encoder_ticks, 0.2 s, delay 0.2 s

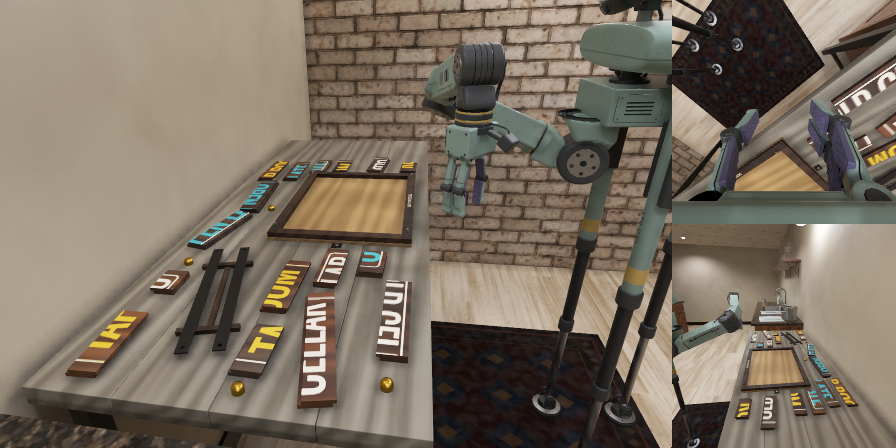R joints 12 112 -69 103 -63 105 -39, 537 308 159, -1 0 -100, 68 73 -1, 64. Torso joints 587. Base. Camera 663 1100 479, 14 -89 -42, -99 -14 -4
2185,3318,1267,3215,1331,3238,1606,64,587,0,0,2048

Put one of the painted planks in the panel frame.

2201,3295,1161,3126,1260,3180,1746,64,587,0,0,2048
